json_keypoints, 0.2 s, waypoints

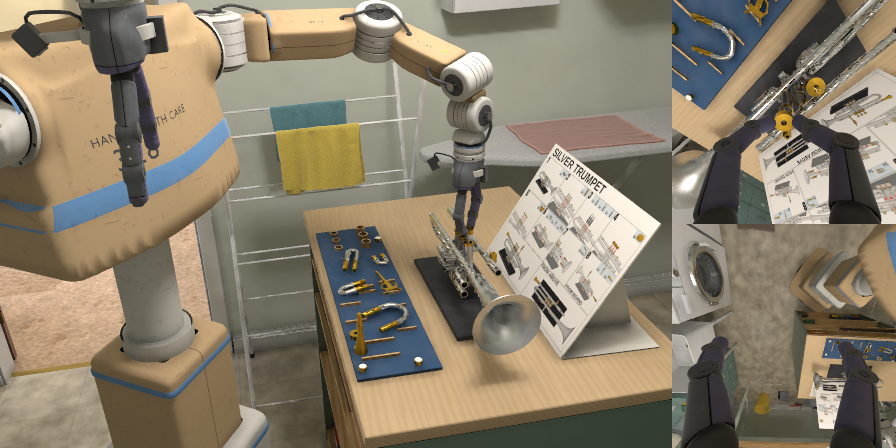R 297 -258 569, 0 0 -100, -57 82 0, 126, tips 0 -74 146, 0 74 147. L 444 448 183, 1 -1 -100, 14 99 -1, 17, tips 0 17 145, 0 -17 146. Base. Camera 728 -716 784, -40 80 -44, 91 42 -6
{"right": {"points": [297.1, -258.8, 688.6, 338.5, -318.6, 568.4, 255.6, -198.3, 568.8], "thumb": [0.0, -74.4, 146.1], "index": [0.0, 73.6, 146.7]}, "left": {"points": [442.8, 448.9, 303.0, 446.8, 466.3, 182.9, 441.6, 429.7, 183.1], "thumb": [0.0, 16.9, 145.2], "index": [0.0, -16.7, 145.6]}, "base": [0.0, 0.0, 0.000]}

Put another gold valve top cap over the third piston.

{"right": {"points": [296.8, -258.9, 688.6, 338.2, -318.6, 568.4, 255.4, -198.3, 568.8]}, "left": {"points": [442.5, 449.1, 297.5, 445.7, 458.9, 177.5, 442.7, 437.6, 177.6], "thumb": [0.0, 5.9, 140.9], "index": [0.0, 1.0, 139.0]}, "base": [0.1, -0.1, 0.000]}
